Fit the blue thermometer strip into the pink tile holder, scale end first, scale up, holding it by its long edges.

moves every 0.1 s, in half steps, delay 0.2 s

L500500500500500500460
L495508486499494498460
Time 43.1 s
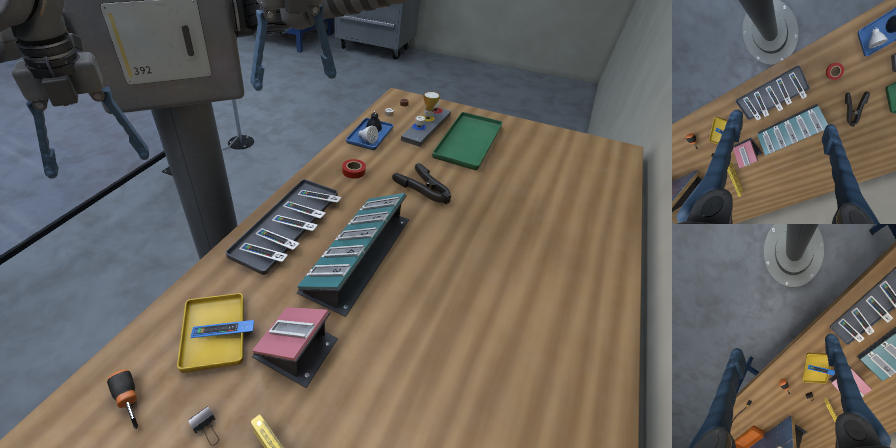C543 R401596395500600500592500538124e320548385 L481576433500600500592500539124e545539478

L489522464499486496460
L482540435498476493500
L474556412496468493460
L472568397492460490460
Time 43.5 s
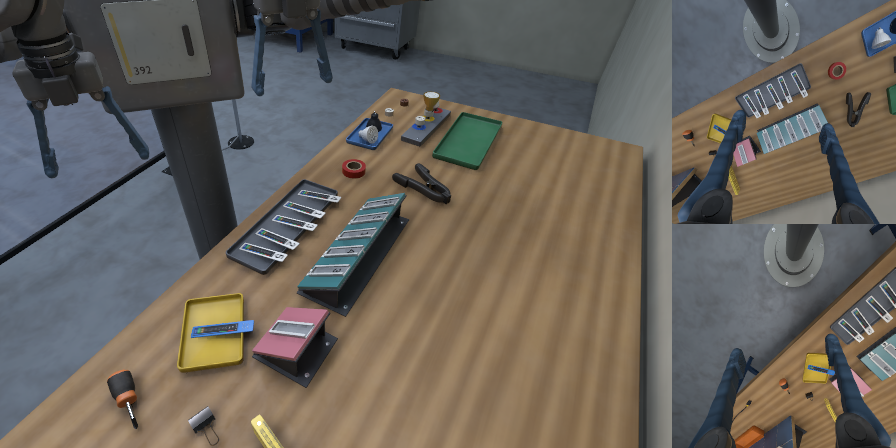C543 R401596395500600500592500538124e320548385 L480578430501600500590499543103e544539476

L467572392491458489460
L468574390491456487460
L468574388491458487465
L470576388491456487500
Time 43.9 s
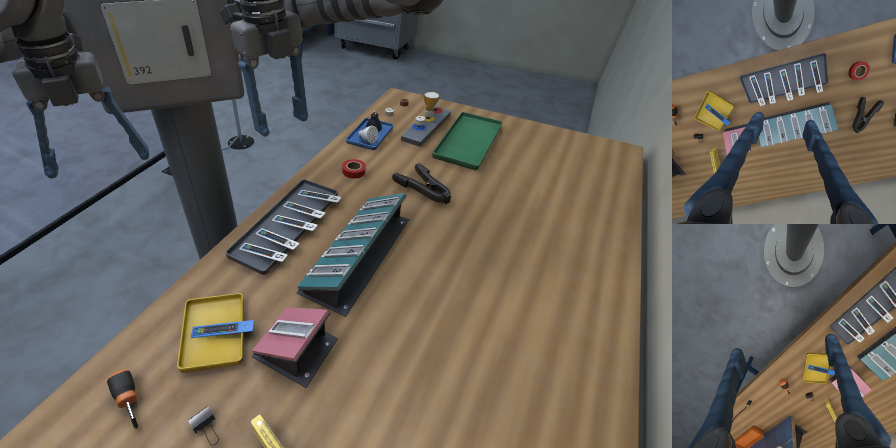C543 R401596395500600500592500538124e320548385 L475589413508600498578496562049e539542462

L472578391491458489500e438540415
L472578391491456489500e433546418
L473580393491458489500
L473582393491456487500
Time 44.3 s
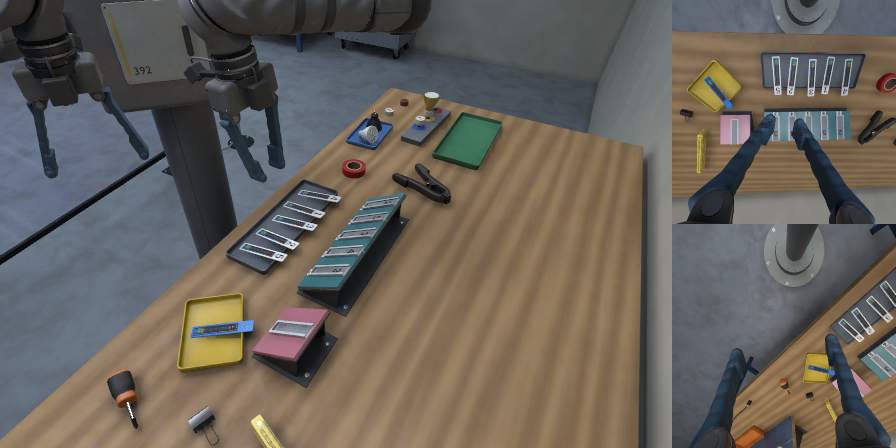C543 R401596395500600500592500538124e320548385 L470602394516599497560493580028e528546447

L475582394491458487500
L477586394491456487500
L480588397491458487500
L483592402491458489500e407546446
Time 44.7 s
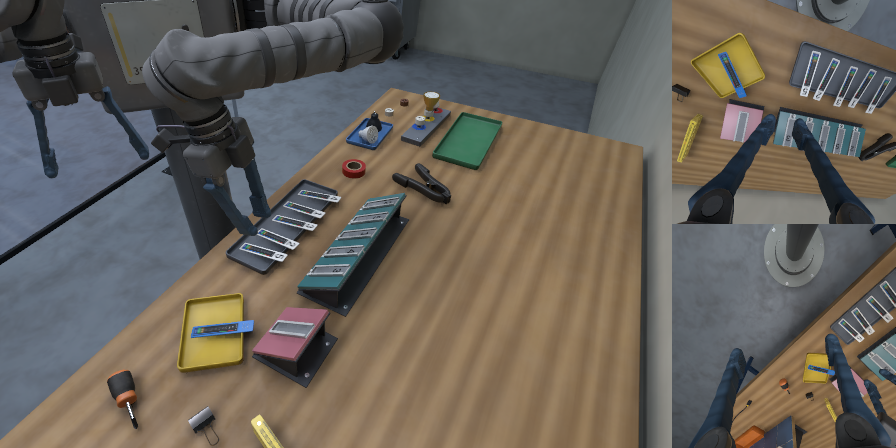C543 R401596395500600500592500538124e320548385 L466615376523597499537492593028e516554433

L488596406491458489500
L495594420491460489500
L504588439491466489500e427542472
L509570461492474492500
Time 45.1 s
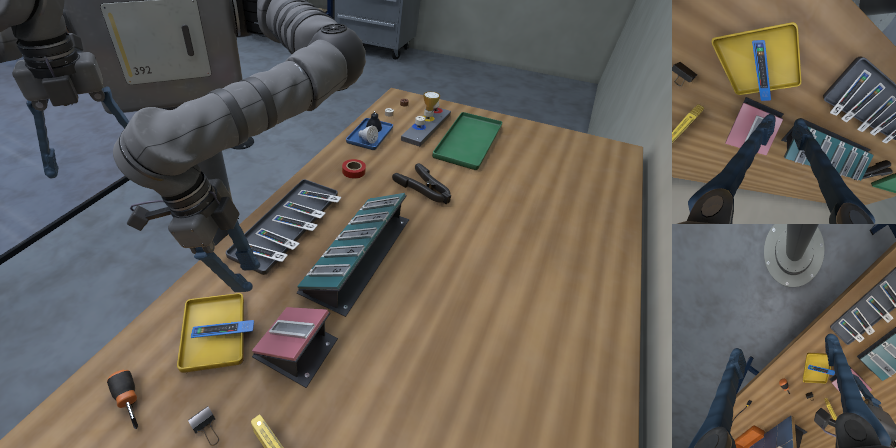C543 R401596395500600500592500538124e320548385 L463631360530596502512494599028e499561423

L510548478493484494500
L508528492497490497500
L505512497
L502504499
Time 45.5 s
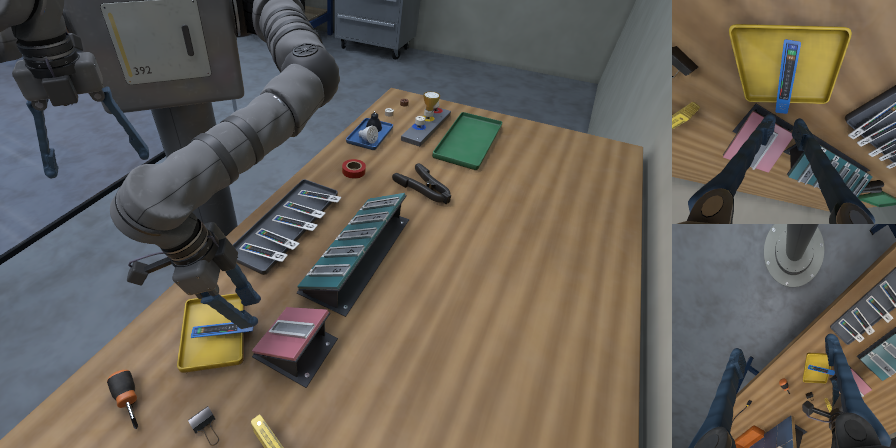C543 R401596395500600500592500538124e320548385 L464642354534594504497497600028e489568419

hold
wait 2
L500504500
L500508500
L502512499
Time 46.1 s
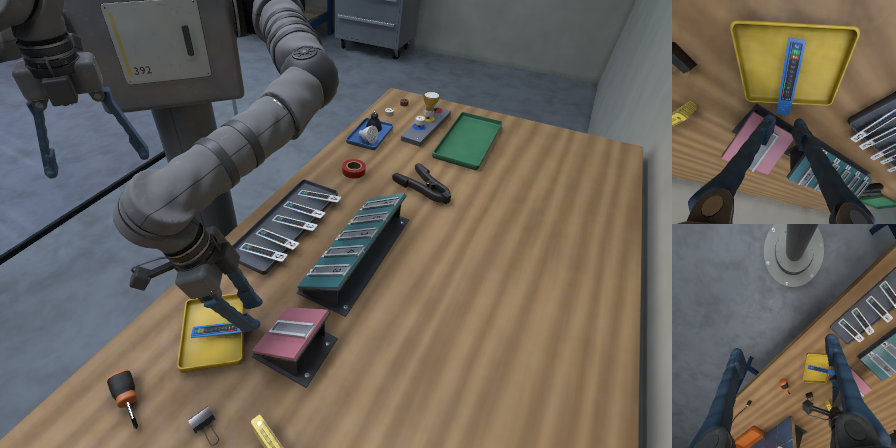C543 R401596395500600500592500538124e320548385 L465643353534594504496497600028e488569419

L502514499
L502514499
L502514499
L502514499
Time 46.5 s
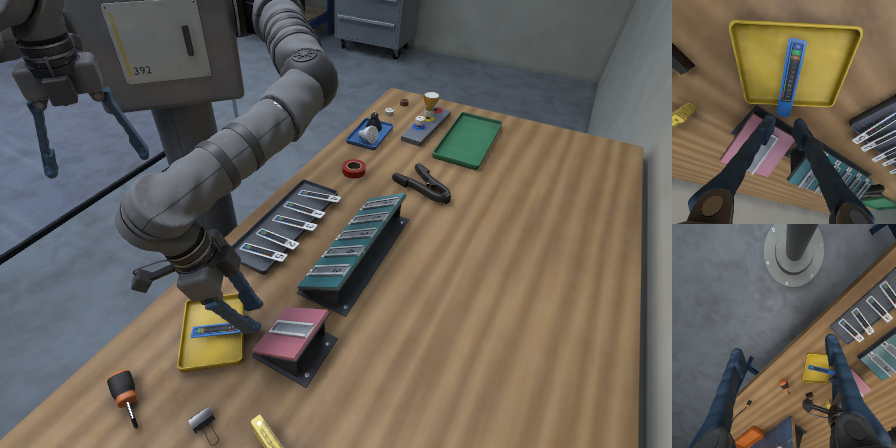C543 R401596395500600500592500538124e320549385 L465645353534594504496497600028e488570419

L502514499
L500514500
L500514500
L500514500
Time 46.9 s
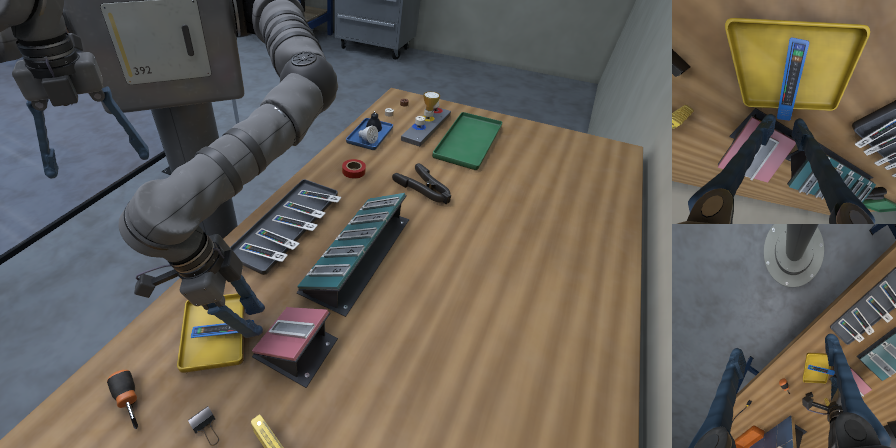C543 R401596395500600500592500538124e320548385 L465647353534594504496497600028e488571419

L500514500
L500512500
L500510500
L500508500
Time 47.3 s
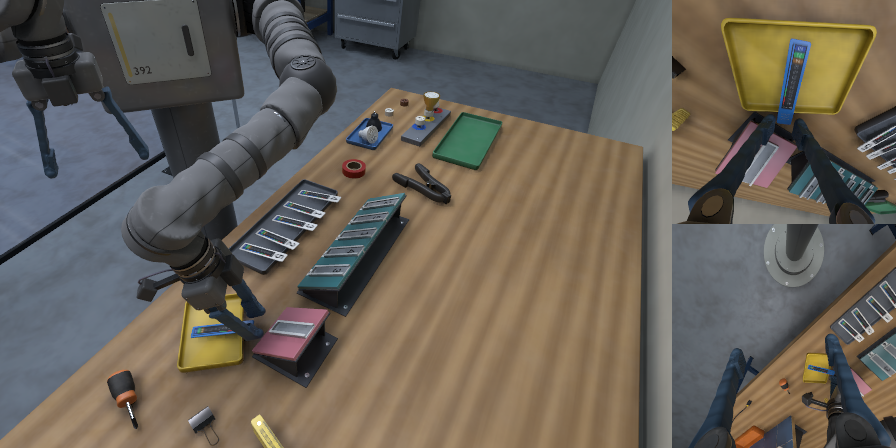C543 R401596395500600500592500538124e320548385 L465650353534594504496497600028e488573419

L500508500
L500506500
L500504500
L500502500
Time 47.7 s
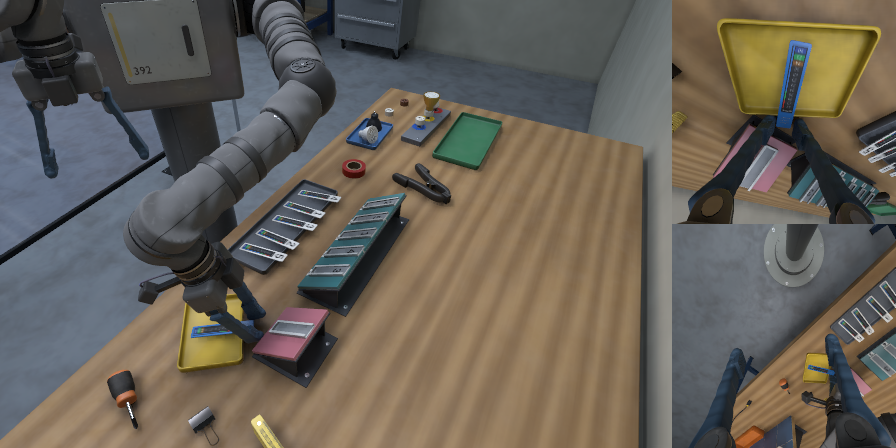C543 R401596395500600500592500538124e320548385 L465651353534594504496497600028e487574419

L500502500498500501484
hold
L500500500
hold
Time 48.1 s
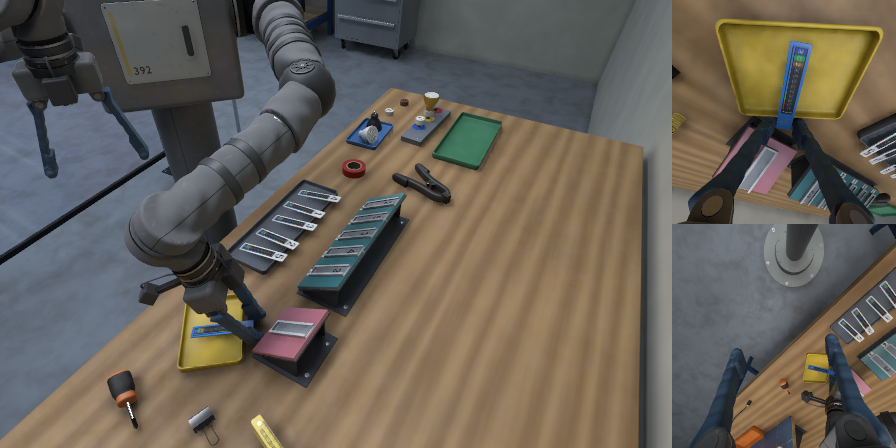C543 R401596395500600500592500538124e320548385 L465652353534594504496498600028e487574419

hold
hold
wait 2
L500486500
L500470500501502498500
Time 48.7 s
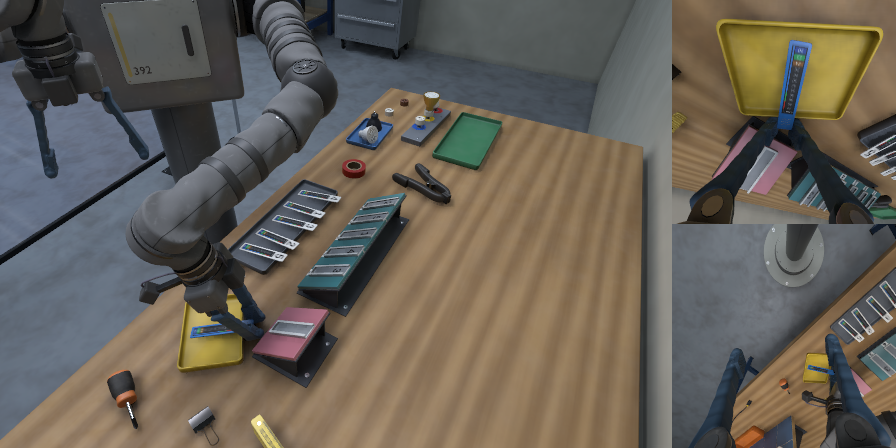C543 R401596395500600500592500538124e320548385 L465652353533594503496498600016e488574420

L504450499500510494500
L510438494497520487500
L525430486495528480500
L539426477494532478500e512430503
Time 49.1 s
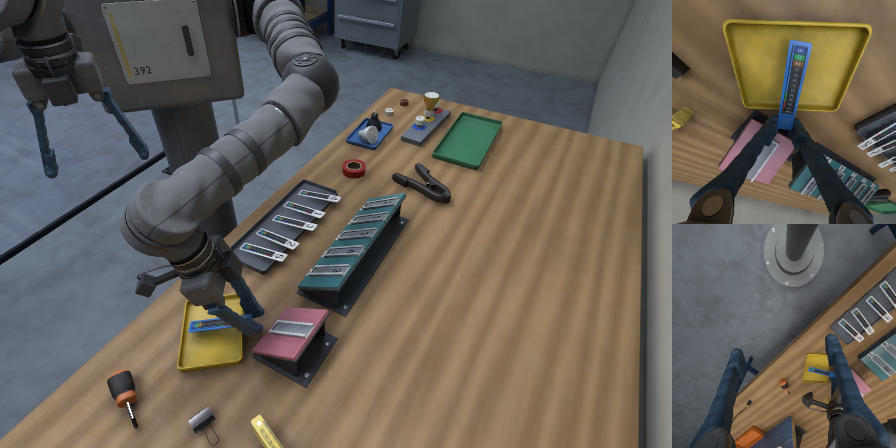C543 R401596395500600500592500538124e320548385 L466647353535594502499499600016e489571419

L556434468494534476500
L569446461494534476500
L576462456494534476500
L581470454492536475500e525466513
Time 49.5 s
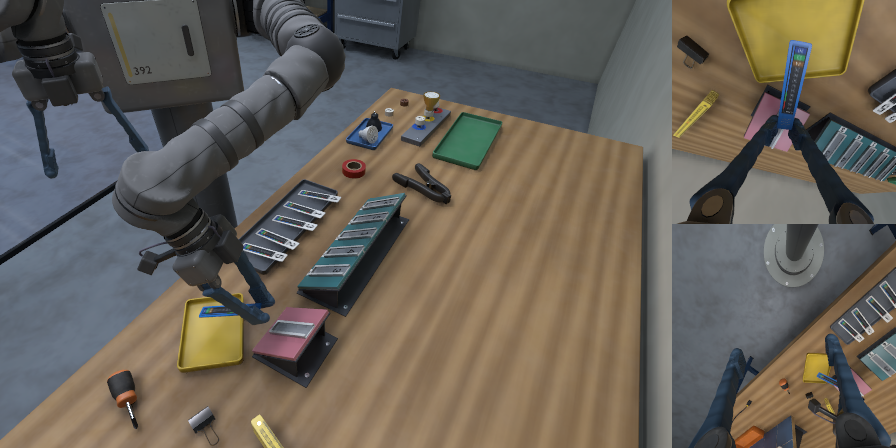C543 R401596395500600500592500538124e320549385 L472635349546588491518501598016e491561420

L581478452492536475500e529470514
L580480451492536475500
L572486457494532478500
L559488464495526482500
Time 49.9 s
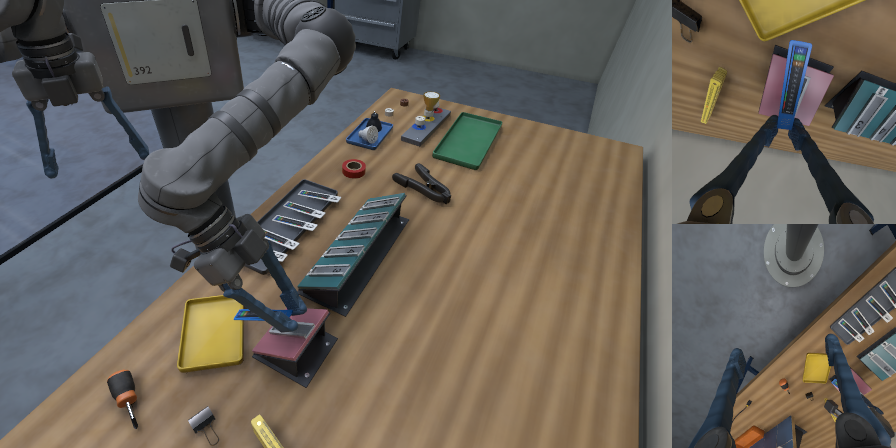C543 R401596395500600500592500538124e320549385 L486630341555580477538501593016e495555422

L542492474
L529494483497508495500
L517496490
L510498494
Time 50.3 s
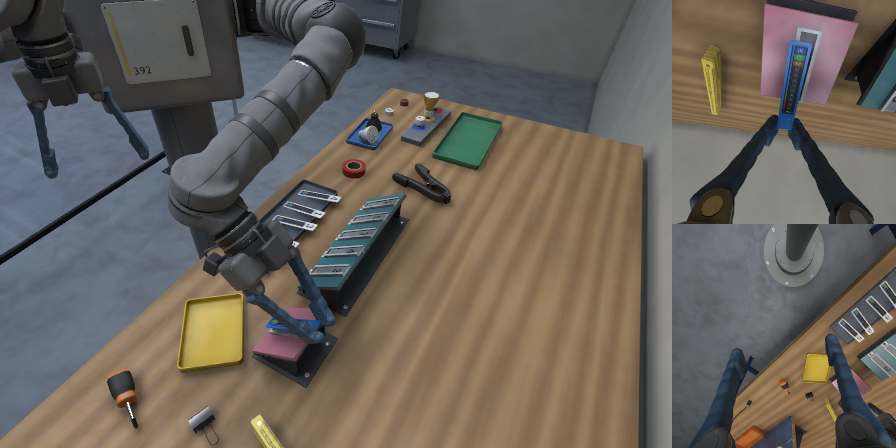C543 R401596395500600500592500538124e320549385 L496628335559574467550499587016e499553424

hold
L502500499
hold
hold
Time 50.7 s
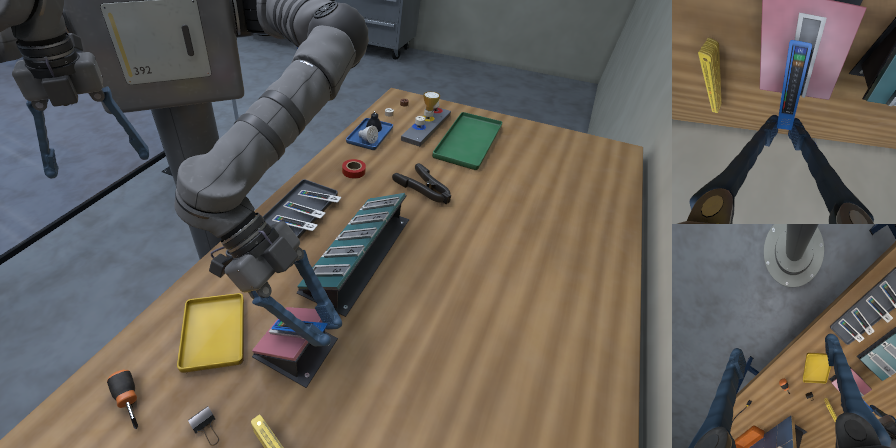C543 R401596395500600500592500538124e320549385 L497628334559573466551499586016e500553424

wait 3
L517490492
L533478484
L554466477
L561462473
L561466475
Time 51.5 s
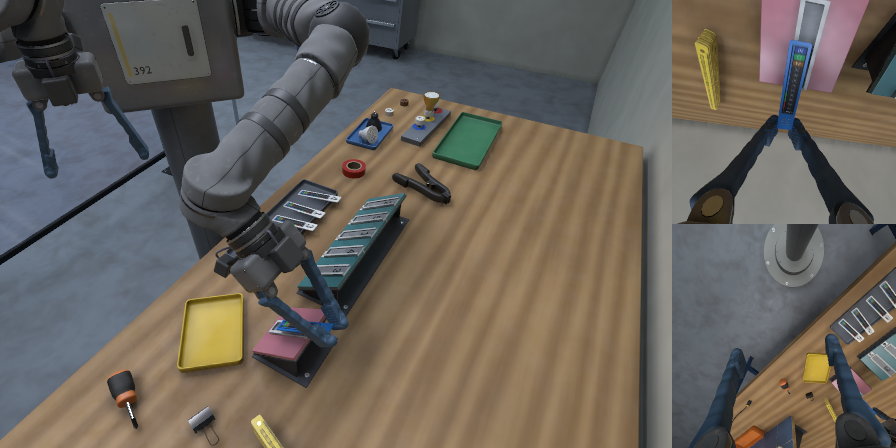C543 R401596395500600500592500538124e320548385 L501626333559574466551499586016e501553424

L551474479
L537492485
L523504490
L514514493501500498500
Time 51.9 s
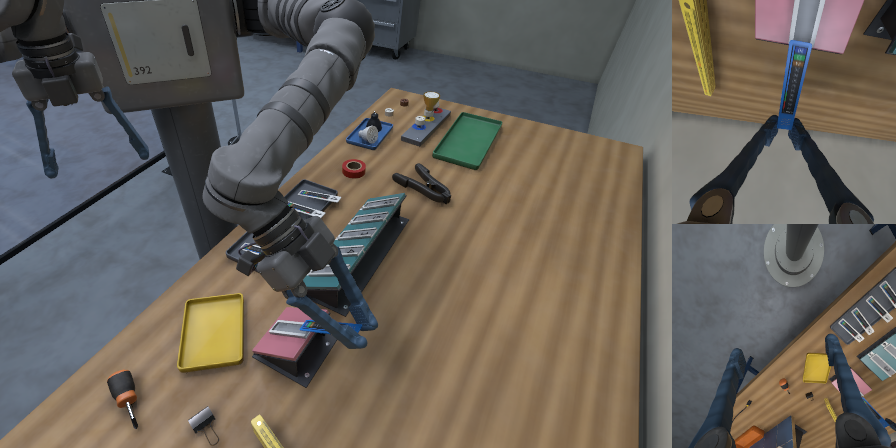C543 R401596395500600500592500538124e320548385 L510620329559574466551499586016e503552426

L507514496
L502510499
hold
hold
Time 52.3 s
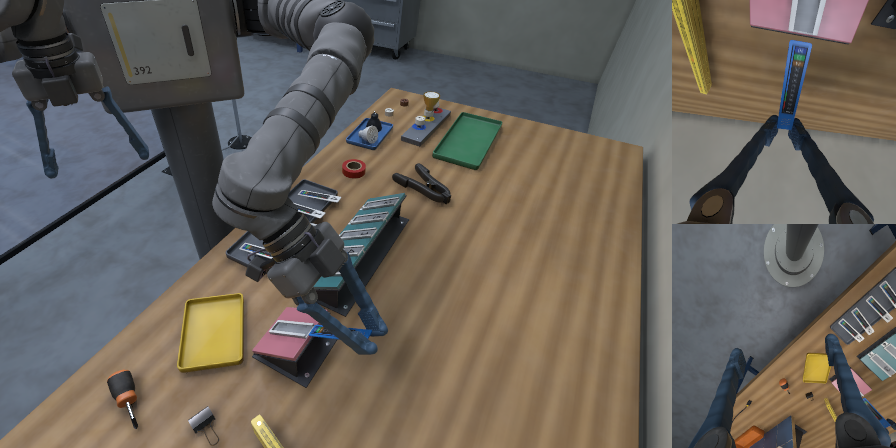C543 R401596395500600500592500538124e320548385 L513622328559573466551499586016e503553425

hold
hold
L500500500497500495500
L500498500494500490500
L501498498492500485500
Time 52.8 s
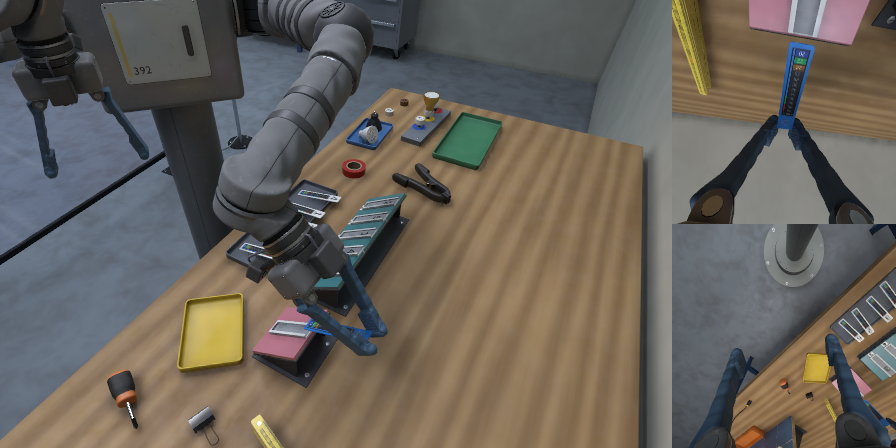C543 R401596395500600500592500538124e320548385 L513622328559573466551499586016e503554425

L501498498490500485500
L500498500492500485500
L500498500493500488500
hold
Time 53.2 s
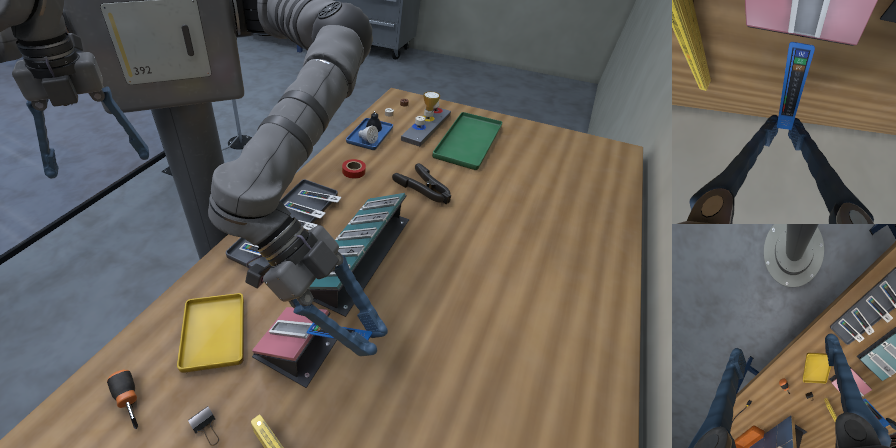C543 R401596395500600500592500538124e320548385 L513622328565567463551499586016e502554425

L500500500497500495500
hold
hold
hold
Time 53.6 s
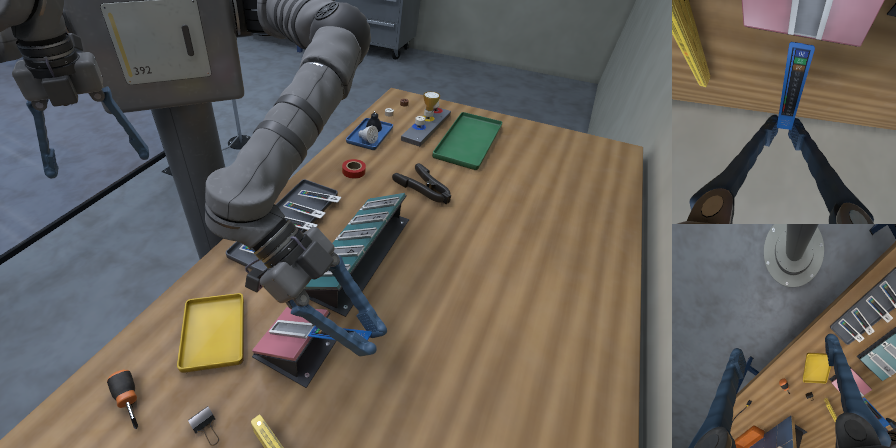C543 R401596395500600500592500538124e320548385 L513622328568563461551499586016e501553425

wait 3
L499502502
L497504503
L495504505
L493504504
L493506504
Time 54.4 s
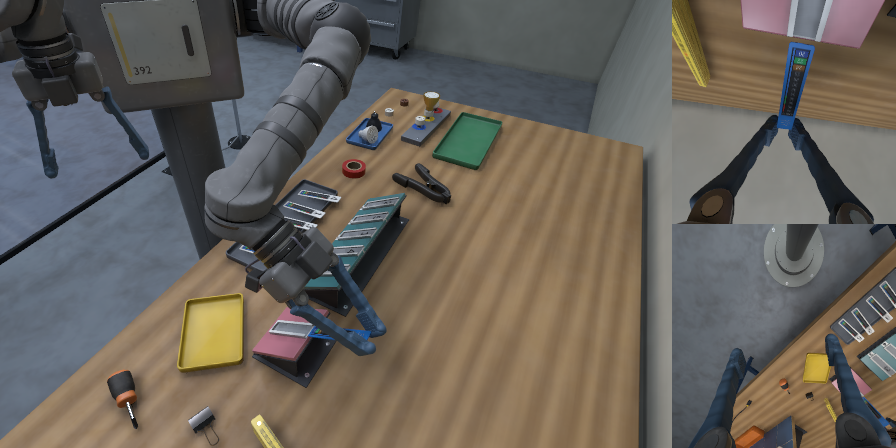C543 R401596395500600500592500538124e320548385 L513622328568562461551499586016e501553425

L493506504
L493506504
L493506504
hold
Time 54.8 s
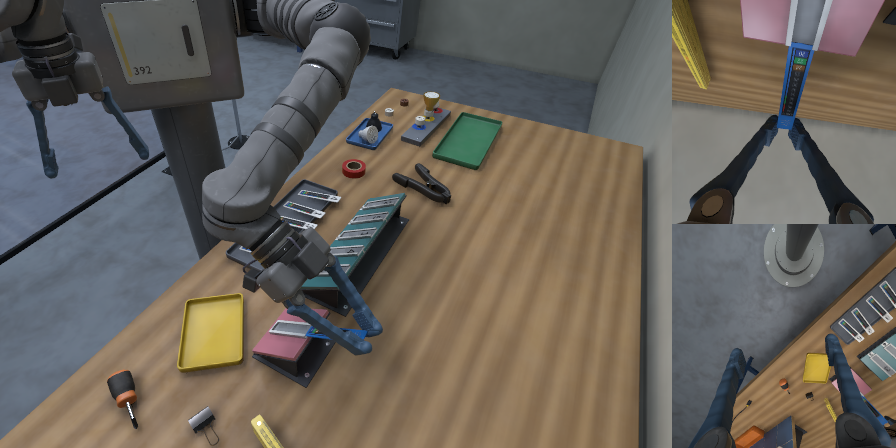C543 R401596395500600500592500538124e320548385 L511623329568562461551499586016e501554425

L498502501
hold
hold
L493504504
L485510508
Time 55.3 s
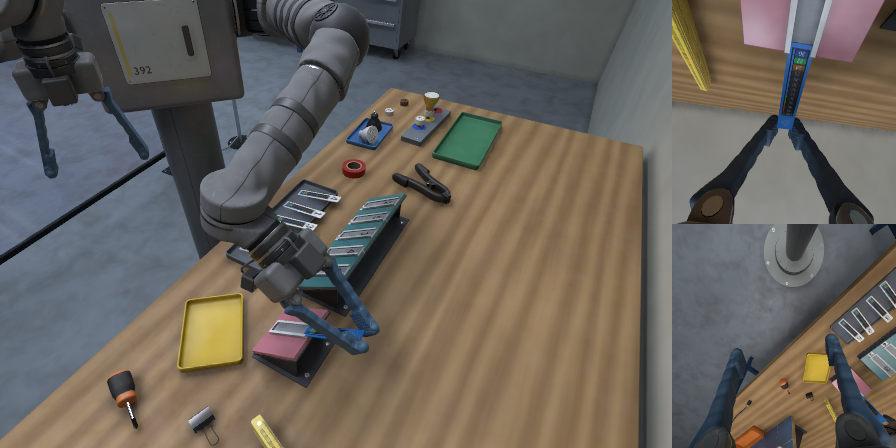C543 R401596395500600500592500538124e320548385 L511624329568562461551499586016e501554424

L475518514
L468522518e487494494
L463526521
L461524523
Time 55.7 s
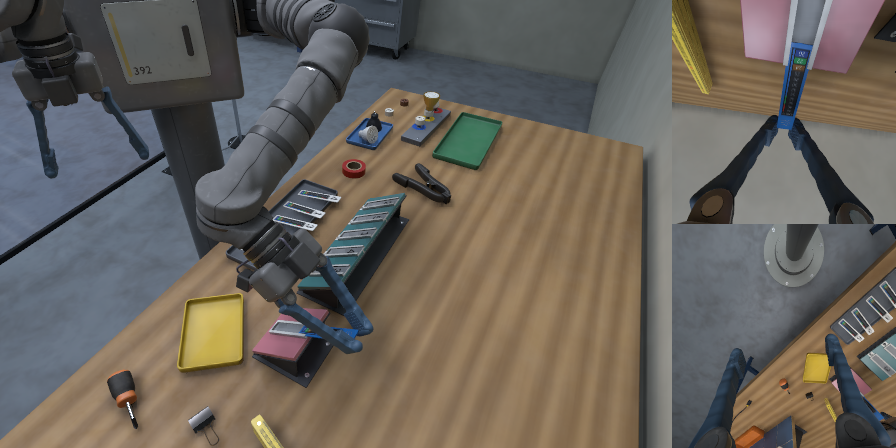C543 R401596395500600500592500538124e320548385 L508626331568562461551499586016e501554424

L463526523
L466524520
L471520517
L475516514
